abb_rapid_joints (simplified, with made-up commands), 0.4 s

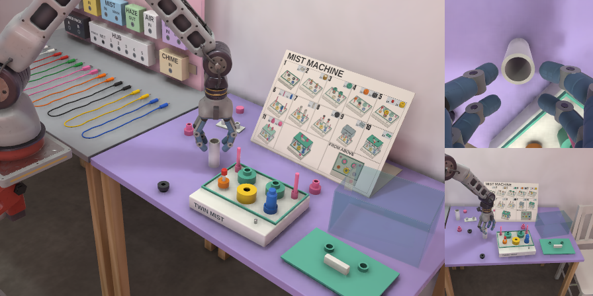R joints 45 36 104 0 40 1, 686 -391 847, 0 0 -100, 69 -72 -1, 39, tips 18 -27 147, 18 28 146, -18 28 147, -18 -27 147. Torso joints 363. Base. Camera -265 -1258 1634, 64 56 -53, 67 -74 3
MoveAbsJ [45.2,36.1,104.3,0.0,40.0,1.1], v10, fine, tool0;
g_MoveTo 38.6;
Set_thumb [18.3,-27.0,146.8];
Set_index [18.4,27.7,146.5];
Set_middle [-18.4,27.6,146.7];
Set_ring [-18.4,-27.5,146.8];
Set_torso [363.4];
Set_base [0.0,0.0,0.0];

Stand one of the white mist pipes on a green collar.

MoveAbsJ [45.2,37.3,104.6,0.1,38.4,1.0], v40, fine, tool0;
g_MoveTo 13.4;
Set_thumb [18.3,-21.1,146.1];
Set_index [18.4,24.2,146.7];
Set_middle [-18.4,15.5,146.8];
Set_ring [-18.4,-16.4,146.9];
